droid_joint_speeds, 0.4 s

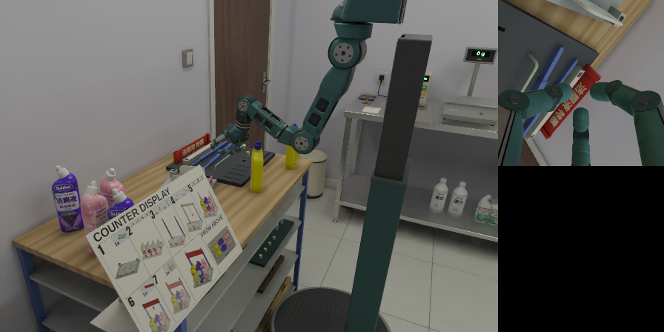R joints 3 13 107 -2 -109 -9, 571 -15 148, 77 3 -63, 63 10 77, 24, tips 0 -20 152, 17 10 152, -18 10 153. Torso joints 788. Base. Camera -140 1268 718, 37 -84 -41, -91 -41 2

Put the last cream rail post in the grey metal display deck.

[0.27, 0.21, -0.26, -0.23, 0.01, -1.02, 0.84, 0.000, 0.000, 0.000, 0.000, 0.000, 0.000, 0.000, 0.000, 0.000, 0.000, 0.000, 0.000, 0.000]
